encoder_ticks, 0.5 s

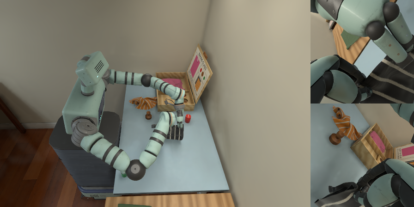R joints 73 50 -44 102 114 -85 -3, 515 -66 169, 13 -1 -99, 5 100 0, 1, tips 12 35 102, 17 47 104, 4 49 104. L joints 89 25 -52 66 110 -80 -16, 598 -65 169, 17 0 -99, -1 100 0, 1, tips 14 -35 103, 17 -48 104, 4 -49 104. Torso joints 188. Base. Camera 411 -762 1042, 3 72 -70, 100 -3 2
2882,2611,1547,3214,3342,1083,2015,1,12,35,102,17,47,104,4,49,104,3065,2329,1453,2799,3297,1138,1867,1,14,-35,103,17,-48,104,4,-49,104,188,0,0,2048

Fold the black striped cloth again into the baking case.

2898,2607,1548,3190,3356,1073,2006,0,14,44,99,17,41,102,4,47,103,3081,2318,1459,2762,3309,1127,1849,0,15,-46,99,17,-41,102,4,-47,103,188,0,0,2048
